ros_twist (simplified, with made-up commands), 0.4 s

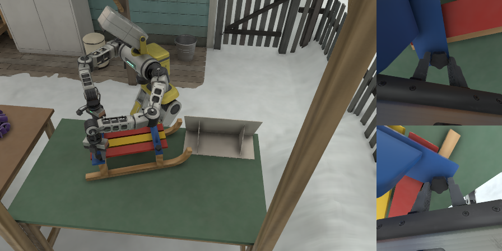R 434 143 167, 0 0 -100, 24 -97 0, 33. L 540 361 164, 1 0 -100, -62 78 -1, 34. Base. Camera 824 1370 1318, -47 -55 -69, -77 64 2

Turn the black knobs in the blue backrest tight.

right_twist: {linear: {x: 0.000, y: 0.000, z: 0.000}, angular: {x: 0.00, y: 0.00, z: 0.00}}
right_gripper: {position: 0.029}
left_twist: {linear: {x: 0.000, y: 0.001, z: 0.000}, angular: {x: 0.00, y: -0.01, z: 0.06}}
left_gripper: {position: 0.044}
cmd_vel: {linear: {x: 0.000, y: 0.000}, angular: {z: 0.000}}
